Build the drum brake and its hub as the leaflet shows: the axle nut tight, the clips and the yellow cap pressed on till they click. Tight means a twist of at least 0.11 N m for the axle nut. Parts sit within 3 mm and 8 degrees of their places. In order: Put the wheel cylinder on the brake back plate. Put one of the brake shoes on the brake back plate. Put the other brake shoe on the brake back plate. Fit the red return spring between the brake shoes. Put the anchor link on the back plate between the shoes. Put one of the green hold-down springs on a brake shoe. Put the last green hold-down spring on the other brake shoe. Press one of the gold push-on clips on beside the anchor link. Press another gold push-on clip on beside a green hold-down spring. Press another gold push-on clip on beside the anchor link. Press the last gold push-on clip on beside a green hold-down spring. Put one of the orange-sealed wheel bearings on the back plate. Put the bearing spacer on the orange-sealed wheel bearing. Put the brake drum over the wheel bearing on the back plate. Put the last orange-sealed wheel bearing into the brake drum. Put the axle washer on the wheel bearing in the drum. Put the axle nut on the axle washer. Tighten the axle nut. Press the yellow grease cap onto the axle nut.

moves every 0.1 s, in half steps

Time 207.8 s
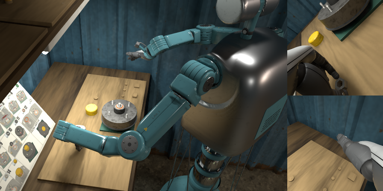C539 R498691531450583477488519597028t555604574i526640601m504654602e587649555 L449738445500600500489500401013t515473624i515433625m506457574e507675395

Lt500496500i500503500
Lt500496500i500503500
Lt500496500i500503500
Lt500500499i500499500
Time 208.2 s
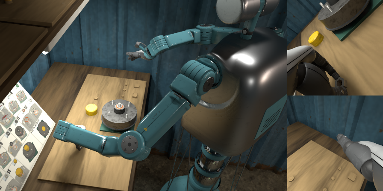C539 R498691531450583477488519597028t555604574i526641601m504654602e587649555 L449738445500600500489500401009t515469625i515435625m506457574e507675395

Lt500496499i500504499m500500498
Lt501495498i501506498m500500497
Lm500500497
Lt501495499i501505499m500500497
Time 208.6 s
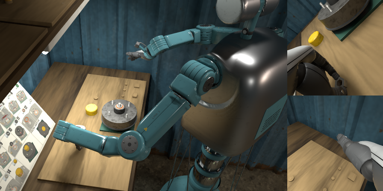C539 R498691531450583477488519597028t555604574i526641601m504654602e587649555 L449738445500600500489500401008t515469624i516436625m506456571e507675395

Lm500500497
Lm500500497
L500492500t500495499m500500497
Ri500499500 L500472500
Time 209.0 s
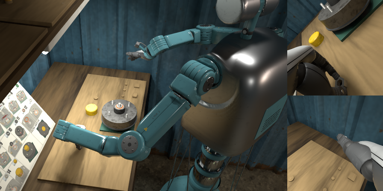C539 R498691531450583477488519597028t555604574i526640601m504654602e587649555 L449737445500600500489500401008t515469624i516436625m506456568e507675394

Ri500503496 L509452511m500500497
L532438535
L553434558
L567438575
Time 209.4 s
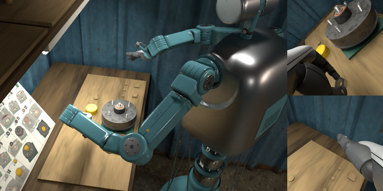C539 R498691531450583477488519597028t555604574i526641601m504654602e587649555 L457724454499600500489500401008t515469624i516436625m506456565e508673389

L574442582
Ri500499500 L576446586
Ri501503496 L576446586
L574444584
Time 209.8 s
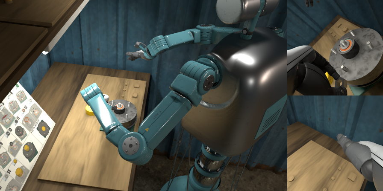C539 R498691531450583477488519597028t555604574i526640602m504654602e587649555 L473712472499600500489500401008t515469624i516436625m506456565e508672389

L574446582
L569452579502498498500
Ri500499500 L558468564
Ri500503496 L535498540
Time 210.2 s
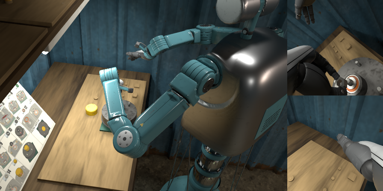C539 R498691531450583477488519597027t555604574i526639602m504654602e587649555 L487703487499600500490500400008t515469624i516436625m506456565e503674397

L516518520
hold
L502506500
hold
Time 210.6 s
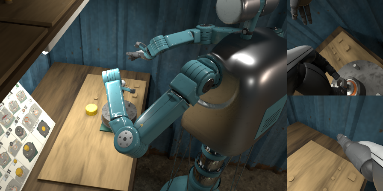C539 R498691531450583477488519597028t555604574i526641600m504654602e587649555 L488706488500600500490500400008t515469624i516436625m506456565e504676399

Ri500499500 L500500500
Ri500503496
L498502500
L498504498e506506501
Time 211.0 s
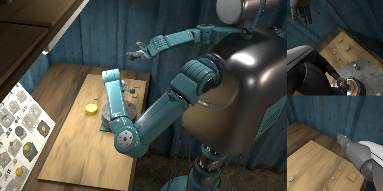C539 R498691531450583477488519597028t555604574i526641601m504654602e587649555 L488706488500600500490500401008t515469624i516436625m506456565e504676399

L500506498502500502500
Ri500499500 L500506498
Ri501503497 L500506498
L500506498
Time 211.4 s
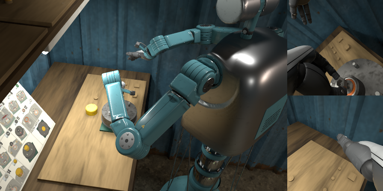C539 R498691531450583477488519597028t555604574i526641601m504654602e587649555 L488708488499600501490501401008t515469624i516436625m506456565e506677398

L500508500
Ri500500499 L500508500
Ri500500499 L500508500
Ri500500499 L500508500
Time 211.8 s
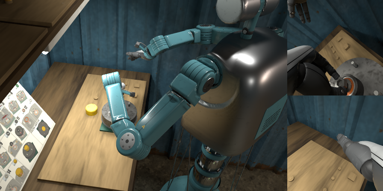C539 R498691531450583477488519597028t555604574i527640601m504654602e587649555 L488709488499600501490501401008t515469624i516436625m506456565e506677398

Ri500503496 L500508500
L500508500
hold
L500500500
hold
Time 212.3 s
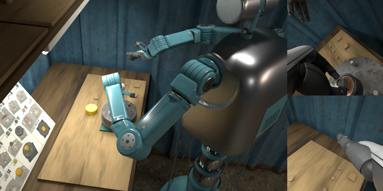C539 R498691531450583477488519597028t555604574i526640601m504654602e587649555 L488710488499600502490501401008t515469624i516436625m506456565e506678398

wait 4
Lt501496499m500499499
Lt500498500i500502500m500499500
Lt500501500i500499500m500501500
Lt500501500i500499500m500501501
Lt500502500i500498500
Lt500503500i500498500
Lt500506500i500495500m500500501
Lt500512500i500489500m500500504
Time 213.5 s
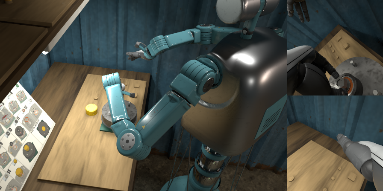C539 R498691531450583477488519597028t555604574i526640601m504654602e587649555 L488710488499600501490501401014t515473624i516432625m506457566e506678398

Li499491500m500500506
Lm500500506
Lt500503500i500499500m500500504
Lm500500503
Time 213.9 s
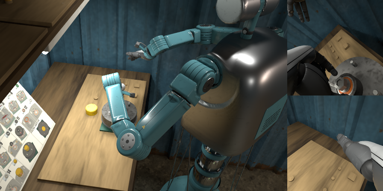C539 R498691531450583477488519597028t555604574i526640601m504654602e587649555 L488710488499600501490501401028t515483624i515423625m506457573e506678398

hold
L501502506
L502504514
L502504520498500498500
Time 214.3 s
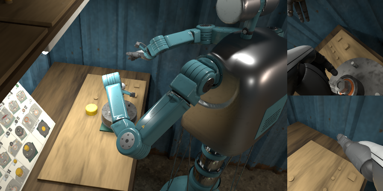C539 R498691531450583477488519597028t555604574i526641601m504654602e587649555 L488711490499600501490501401028t515483624i515423625m506457574e506678399

L500504522
L492502521500498500500
L484502520500494500500
L482500522500494500500
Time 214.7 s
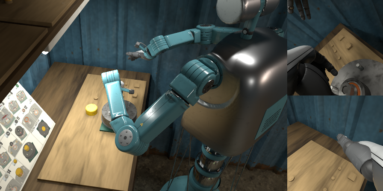C539 R498691531450583477488519597028t555604574i526641601m504654602e587649555 L486711494500600500493500400033t515488625i515423625m506457574e505679404

Ri500499500 L487500526500494500500t500495500
Ri500503496 L497500527502492500500t501493500
L509500525502492500500t502493500
L518500518500494500500t503493500
